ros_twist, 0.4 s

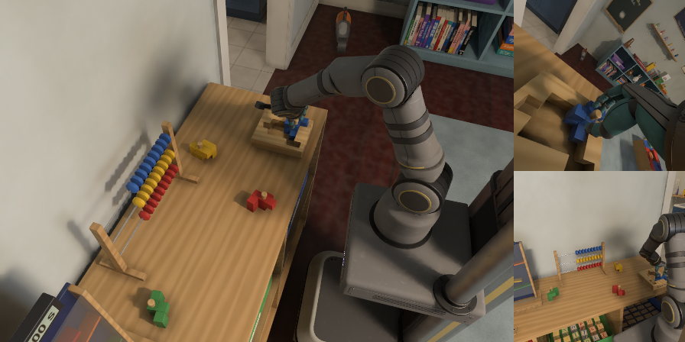R 373 -271 61, -1 -8 -100, -30 -95 8, 28, tips 12 19 104, 20 60 105, 5 59 105. Base. Camera 280 563 897, 15 -59 -79, -97 -25 0

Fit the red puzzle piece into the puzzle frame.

twist: {linear: {x: 0.004, y: 0.025, z: 0.061}, angular: {x: 0.01, y: 0.00, z: 0.03}}
gripper: {position: 0.029}
thumb: {thumb_x: 0.000, thumb_y: 0.000, thumb_z: 0.000}
index: {index_x: 0.000, index_y: 0.000, index_z: 0.000}
middle: {middle_x: 0.000, middle_y: 0.000, middle_z: 0.000}
cmd_vel: {linear: {x: 0.000, y: 0.000}, angular: {z: 0.000}}
